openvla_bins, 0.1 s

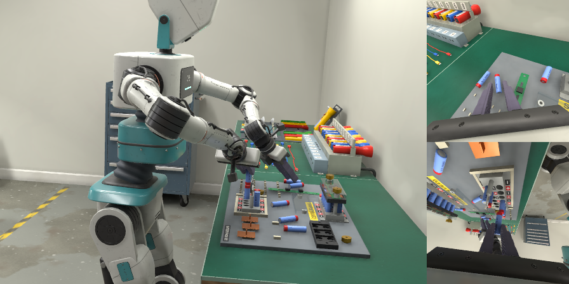R 112 90 1728, 26 35 90, -94 -12 32, 17. L 291 131 2004, 56 65 51, 53 19 -83, 29. Base. Camera 554, 5 -98 -19

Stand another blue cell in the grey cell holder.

127 139 130 128 128 128 0 128 130 128 128 128 128 57 128 128 128
